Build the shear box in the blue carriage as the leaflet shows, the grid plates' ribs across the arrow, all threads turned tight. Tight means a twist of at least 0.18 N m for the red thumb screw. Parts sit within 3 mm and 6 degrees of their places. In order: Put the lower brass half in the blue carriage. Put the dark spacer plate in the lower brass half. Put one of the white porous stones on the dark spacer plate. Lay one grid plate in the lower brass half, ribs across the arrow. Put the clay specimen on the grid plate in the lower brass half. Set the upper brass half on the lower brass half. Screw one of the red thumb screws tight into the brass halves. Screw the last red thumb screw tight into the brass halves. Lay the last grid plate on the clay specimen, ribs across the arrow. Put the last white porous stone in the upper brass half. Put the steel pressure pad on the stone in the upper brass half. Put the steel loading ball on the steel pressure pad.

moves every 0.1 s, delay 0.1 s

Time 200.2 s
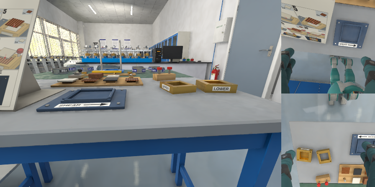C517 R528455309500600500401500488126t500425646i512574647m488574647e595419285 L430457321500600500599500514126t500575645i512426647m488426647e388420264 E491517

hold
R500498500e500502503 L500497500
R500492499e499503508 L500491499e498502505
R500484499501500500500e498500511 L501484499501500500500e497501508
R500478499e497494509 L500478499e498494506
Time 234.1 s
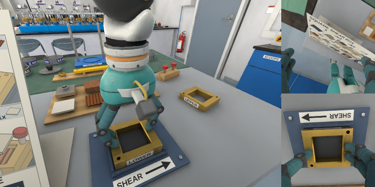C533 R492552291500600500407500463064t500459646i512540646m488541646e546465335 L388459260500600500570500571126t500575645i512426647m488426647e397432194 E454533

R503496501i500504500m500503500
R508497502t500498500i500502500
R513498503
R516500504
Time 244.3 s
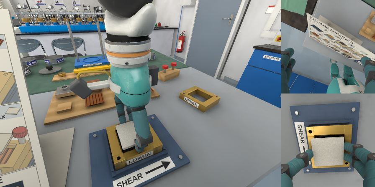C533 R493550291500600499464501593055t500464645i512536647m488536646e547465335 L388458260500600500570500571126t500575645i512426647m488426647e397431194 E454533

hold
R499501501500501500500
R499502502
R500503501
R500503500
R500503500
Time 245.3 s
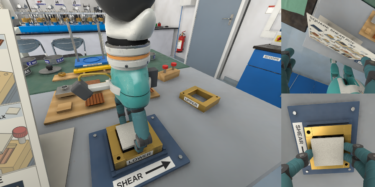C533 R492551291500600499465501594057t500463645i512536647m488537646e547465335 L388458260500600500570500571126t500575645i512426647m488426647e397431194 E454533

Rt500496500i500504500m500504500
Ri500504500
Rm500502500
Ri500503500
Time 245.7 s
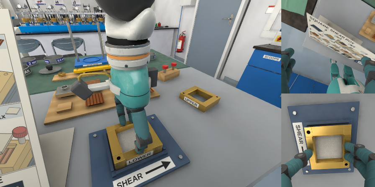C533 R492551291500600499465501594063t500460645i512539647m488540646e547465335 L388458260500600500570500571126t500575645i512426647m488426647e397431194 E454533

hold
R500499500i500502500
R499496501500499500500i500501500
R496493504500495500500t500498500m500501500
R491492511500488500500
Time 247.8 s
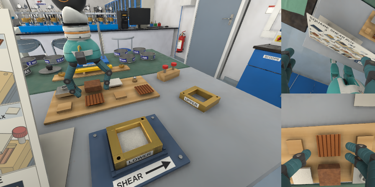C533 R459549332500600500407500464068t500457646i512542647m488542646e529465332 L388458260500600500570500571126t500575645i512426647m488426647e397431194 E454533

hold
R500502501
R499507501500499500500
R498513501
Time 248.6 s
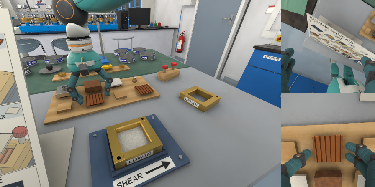C533 R458558333500600500407500463068t500457646i512542647m488542646e527471331 L388458260500600500570500571126t500575645i512426647m488426647e397431194 E454533

hold
hold
Rt500502500i500498500m500498500
Rt500505500i500495500m500495500
hold
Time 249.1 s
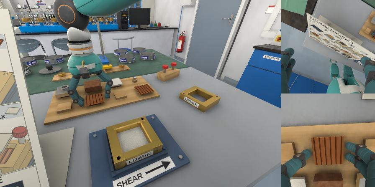C533 R458559333500600500407500463066t500458646i512541647m488541646e527471331 L388458260500600500570500571126t500575645i512426647m488426647e397431194 E454533

Rt500505500i500495500m500495500
Rt500505500i500495500m500495500
Rt500503500i500498500m500498500
Rt500507499i500495499m500495499
Rt500511498i500492499m500492499
Rt500511498
Rt500512498i500491499m500490499
hold
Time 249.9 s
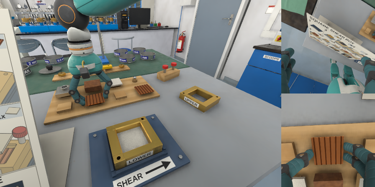C533 R458559333500600500407500463055t500464645i512536647m488535646e527471331 L388458260500600500570500571126t500575645i512426647m488426647e397431194 E454533

hold
R501496498
R503491495
R510483488
R518479479499500500500
R527481470e523481506
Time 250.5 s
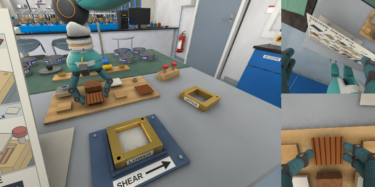C533 R461553330500600500407500464055t500464645i512536647m488535646e532467333 L388458260500600500570500571126t500575645i512426647m488426647e397431194 E454533

R533486463e524482505
R535492459500500500500
R536497457
R537500457
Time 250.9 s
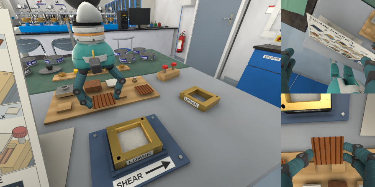C533 R473548315499600500407499464055t500464645i512536647m488535646e540462334 L388458260500600500570500571126t500575645i512426647m488426647e397431194 E454533

R536501458
R532503462
R527504469e503502500
R517505480e500502500
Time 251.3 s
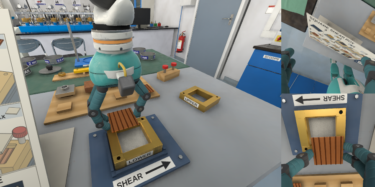C533 R488548297499600500407499464055t500464645i512536647m488535646e546462335 L388458260500600500570500571126t500575645i512426647m488426647e397431194 E454533

R508505490e499503500
R503504496
hold
R500500500
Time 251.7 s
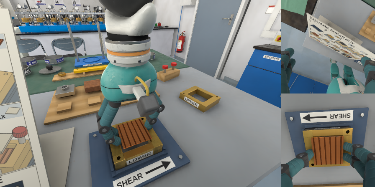C533 R493550291500600499407499464055t500464645i512536647m488535646e546463335 L388458260500600500570500571126t500575645i512426647m488426647e397431194 E454533

hold
hold
R498499502
R497499503500499500500
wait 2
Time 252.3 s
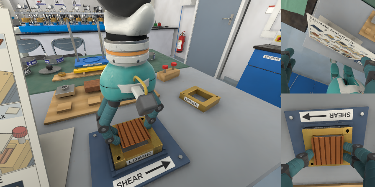C533 R492550292500600499407499463055t500464645i512536647m488535646e546463335 L388458260500600500570500571126t500575645i512426647m488426647e397431194 E454533

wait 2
R500500500
hold
R500501500
R500502500
R500502500
R500503500
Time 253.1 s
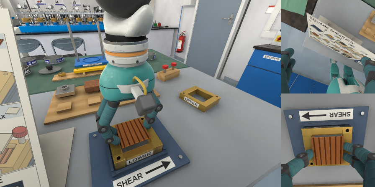C533 R492551292500600499407499463055t500464645i512536647m488535646e546463335 L388458260500600500570500571126t500575645i512426647m488426647e397431194 E454533

R500503500t500509499i500493499m500493499
R500500500t500503500i500498500m500498500
Rt500499500i500501500m500501500
Rt500498500i500503500m500502500
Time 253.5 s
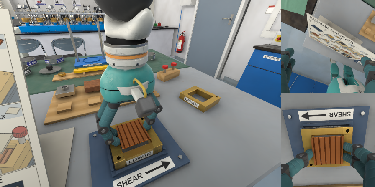C533 R492551292500600499407499463056t500463646i512536647m488536647e546463335 L388458260500600500570500571126t500575645i512426647m488426647e397431194 E454533

Rt500497500i500504500m500504500
Rt500497500i500505500m500505500
Rm500504500
hold
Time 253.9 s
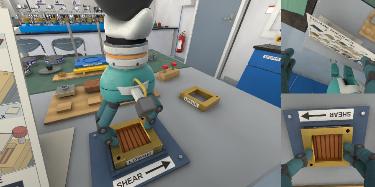C533 R492551292500600499407499463063t500459646i512540647m488539647e546463335 L388458260500600500570500571126t500575645i512426647m488426647e397431194 E454533

R499498501
R499495502t500499500
R495492508t500498500i500501500m500501500
R488491516
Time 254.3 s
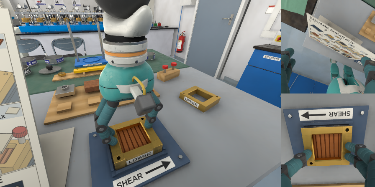C533 R491550293500600499407499463065t500458646i512541647m488541646e547462335 L388458260500600500570500571126t500575645i512426647m488426647e397431194 E454533

R481492527501500499500
R475494535m500501500
R471496540500500500500
R471497542
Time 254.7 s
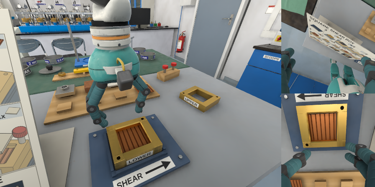C533 R484547303501600500407501463067t500457646i512542647m488541646e546460335 L388458260500600500570500571126t500575645i512426647m488426647e397431194 E454533

R471497542e488499498
R471496542e484500498
R470496542e482502497
R470498542
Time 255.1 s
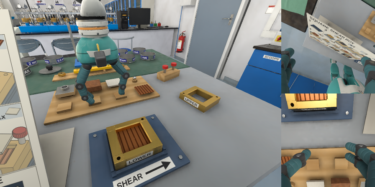C533 R470546324501600500407500463067t500457646i512542647m488542646e538461334 L388458260500600500570500571126t500575645i512426647m488426647e397432194 E454533

R469495543
R471497542500501500500
R473498539
R476499535
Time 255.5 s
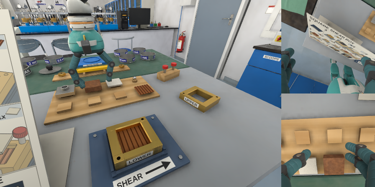C533 R459545341501600499407500463067t500457646i512542647m488542646e530464332 L388458260500600500570500571126t500575645i512426647m488426647e397431194 E454533

R482501526
R489502516
R495502508
R499501503
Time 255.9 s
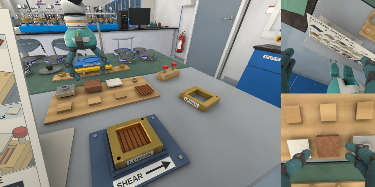C533 R452545352501600499407500463067t500457646i512542647m488542646e520468329 L388458260500600500570500571126t500575645i512426647m488426647e397431194 E454533

hold
hold
R500501500
R500507501500500501500
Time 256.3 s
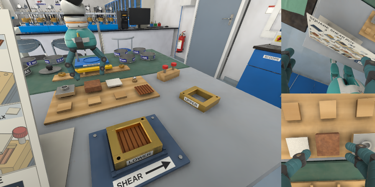C533 R451545353501600500407501463067t500457646i512542647m488542646e519469328 L388458260500600500570500571126t500575645i512426647m488426647e397431194 E454533

R500513501e500503500
R501519501
R500520501
R500516501
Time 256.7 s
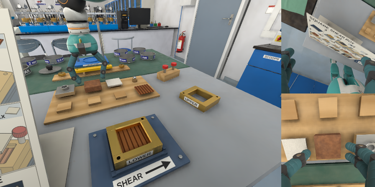C533 R452550353500600500407500463067t500457646i512542647m488542646e519470328 L388458260500600500570500571126t500575645i512426647m488426647e397431194 E454533

R500509500
R500504500
hold
hold
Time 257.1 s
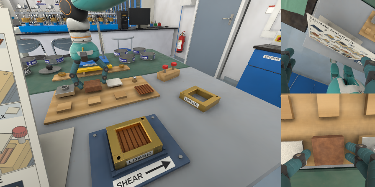C533 R452555353500600500407500463067t500457646i512542647m488542646e518473328 L388458260500600500570500571126t500575645i512426647m488426647e397431194 E454533

Rt500504500i500496500m500496500
Rt500505500i500495500m500495500
Ri500495500m500495500
Rt500505500i500495500m500495500
Rt500501500i500499500m500499500
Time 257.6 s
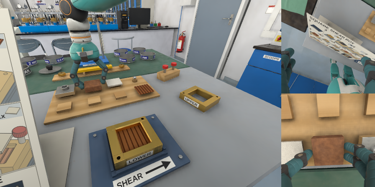C533 R452555353500600500407500463060t500461646i512538647m488538647e518473328 L388458260500600500570500571126t500575645i512426647m488426647e397431194 E454533

Rt500504500i500497500m500497500
Rt500505499i500496500m500497500
Rt500506499i500495500m500495500
Rt500506499i500495499
Rt500506499i500495499m500495499
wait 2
R501496498
R503492496
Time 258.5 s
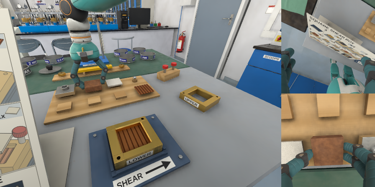C533 R452555353500600500407500463056t500463646i512536647m488536646e519473328 L388458260500600500570500571126t500575645i512426647m488426647e397431194 E454533

R508486488501501500500
R514482479
R522481469
R527484462e531479510
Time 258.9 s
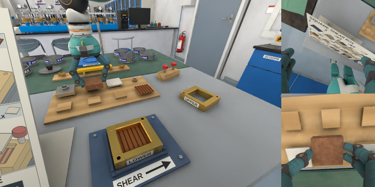C533 R456548347500600501407500464056t500463646i512536647m488536646e524468330 L388458260500600500570500571126t500575645i512426647m488426647e397431194 E454533

R529489458e529481507
R530493456e526486505
R530498456e522491504
R531501455e519494503
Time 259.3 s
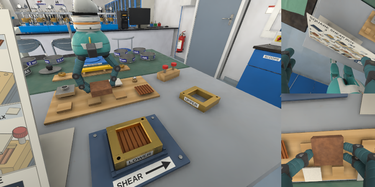C533 R468544328499600501407500464056t500463646i512536647m488536646e537461334 L388458260500600500570500571126t500575645i512426647m488426647e397431194 E454533

R531501455e516495502
R530501456
R530504456
R529507457
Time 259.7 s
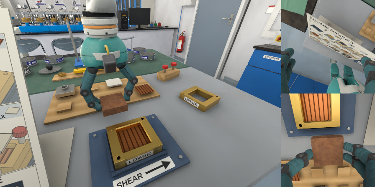C533 R481545308499600501407500464056t500463646i512536647m488536646e545458334 L388458260500600500570500571126t500575645i512426647m488426647e397431194 E454533

R526509463
R521511470
R513510481
R506508491
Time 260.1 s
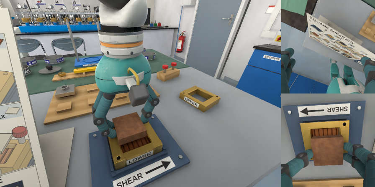C533 R491549293499600500407500464056t500463646i512536647m488536646e546461335 L388458260500600500570500571126t500575645i512426647m488426647e397431194 E454533

R502504497
hold
hold
hold
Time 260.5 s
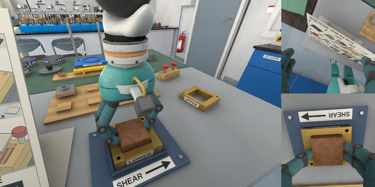C533 R492551292500600500407500464056t500462646i512535646m488535646e546463335 L388458260500600500570500571126t500575645i512426647m488426647e397431194 E454533

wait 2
R500500500500499500500
R500501500
R500502500
R500503500
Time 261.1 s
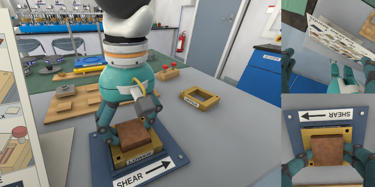C533 R492551292500600500407500463056t500462646i512535646m488535646e546463335 L388458260500600500570500571126t500575645i512426647m488426647e397431194 E454533

R500503500t500505500i500497500m500497500e497498500
R500500500t500502500i500499500m500499500e500500500
Rt500499500i500501500m500501500
Rt500498500i500502500m500502500
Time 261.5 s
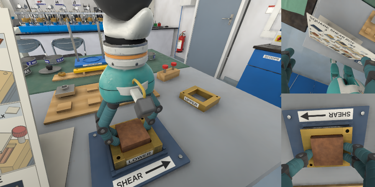C533 R492551292500600500407500463057t500462646i512536646m488536646e546464335 L388458260500600500570500571126t500575645i512426647m488426647e397431194 E454533

Rt500497500i500504500m500504500
Rt500497500i500504500m500504500
Ri500504500
Ri500503500
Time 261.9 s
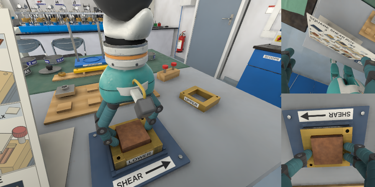C533 R492551292500600500407500463063t500458646i512539646m488539646e546464335 L388458260500600500570500571126t500575645i512426647m488426647e397431194 E454533

R500497501i500503500
R501493502t500498500i500504500m500503500
R503490507500499500500t500490500i500511500m500511500
R506489512500498499500t500482499i500518500m500519500
R508490518500497499500t500484499
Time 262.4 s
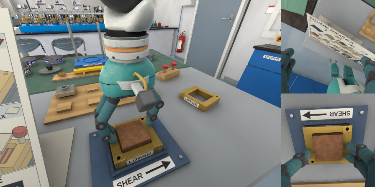C533 R493548294500600500407500462076t500453646i512546646m488545647e549461335 L388458260500600500570500571126t500575645i512426647m488426647e397431194 E454533

R509492523500497500500t500490500i500510500
R510493525500496500500t500496500
R511493525500496500500
R510493525500497500500
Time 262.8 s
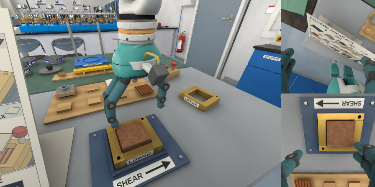C533 R497545304500600500410500457102t500440646i512559647m488559646e560456334 L388458260500600500570500571126t500575645i512426647m488426647e397431194 E454533

R510494525500497500500
R510494524500496500500
R510494523500496500500
R508495517
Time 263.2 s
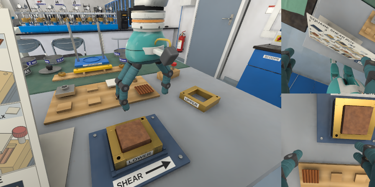C533 R501542313500600500412500453102t500440645i512559647m488559646e567454333 L388458260500600500570500571126t500575645i512426647m488426647e397431194 E454533

R505496512500499500500
R502498506
hold
hold
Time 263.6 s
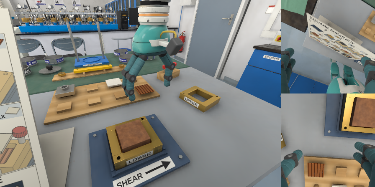C533 R504540319500600500413500451102t500440645i512559647m488559646e571453331 L388458260500600500570500571126t500575645i512426647m488426647e397431194 E454533

hold
R500500500 B498497500
B494492500
B489485500
B484478500
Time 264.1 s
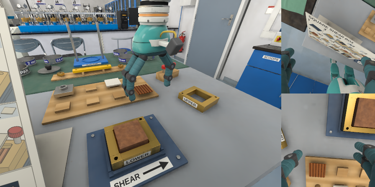C533 R504540319500600500413500451102t500440645i512559647m488559646e571453331 L388459260500600500570500571126t500575645i512426647m488426647e396431194 E454533

B480472500
B477469500
B476467500
B475466500
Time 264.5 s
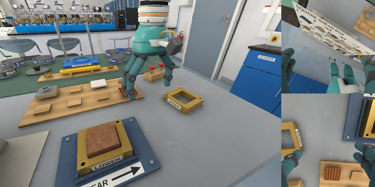C533 R504540319500600500413500451102t500440645i512559647m488559646e571453331 L388458260500600500570500571126t500575645i512426647m488426647e397431194 E454533

B476467500
B478470500
B480474501
B484479501
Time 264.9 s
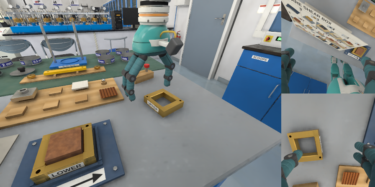C533 R503541319500600500413500451102t500440645i512559647m488559646e569453331 L388458260500600500570500571126t500575645i512426647m488426647e394431193 E454533

B489485500
B494491500
hold
hold
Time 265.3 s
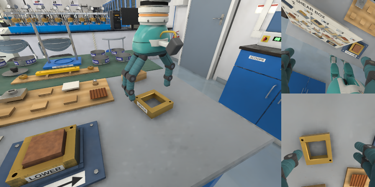C533 R503541319500600500413500451102t500440645i512559647m488559646e571453331 L388458260500600500570500571126t500575645i512426647m488426647e396431194 E454533

hold
hold
hold
hold
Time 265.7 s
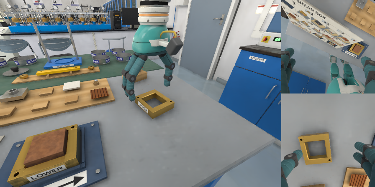C533 R504540319500600500413500451102t500440645i512559647m488559646e571453331 L388458260500600500570500571126t500575645i512426647m488426647e397431194 E454533

hold
hold
E507500
E529500
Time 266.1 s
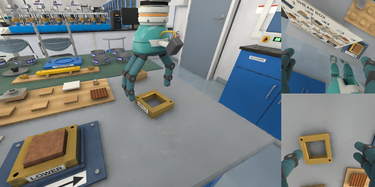C533 R504540319500600500413500451102t500440645i512559647m488559646e572453331 L388458260500600500571500571126t500575645i512426647m488426647e397431194 E454533

E557500
E576500
E574500
E551500
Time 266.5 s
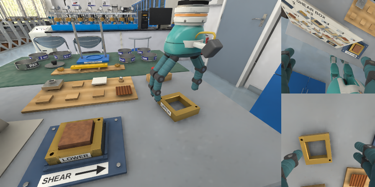C533 R528540313500600500403500477102t500440645i512559647m488559646e597453307 L401458288500600500587500549126t500575645i512426647m488426647e391431221 E470533

hold
hold
hold
hold
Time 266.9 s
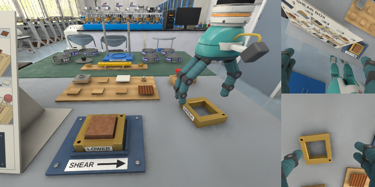C533 R536540310500600500401500486102t500440645i512559647m488559646e604453297 L407458296500600500591500541126t500575645i512426647m488426647e391431231 E475533

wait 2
R505504505500499500500
R510509511500498500500
R516514517500497500500
R518518520500495500500
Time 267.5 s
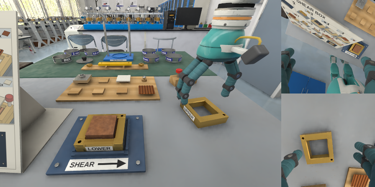C533 R538542312500600500401500484102t500440645i512559647m488559646e605453297 L408458296500600500591500541126t500575645i512426647m488426647e391431231 E475533

R514516516
R509511510500498500500
R504505504
hold
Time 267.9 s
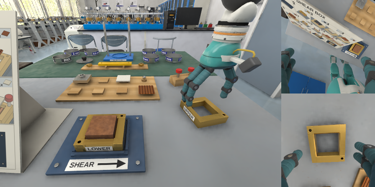C533 R544549318500600500402500479102t500440645i512559647m488559646e607456296 L408458296500600500591500541126t500575645i512426647m488426647e391431231 E475533

R500500500
hold
R500501500
R500506500
R499513500
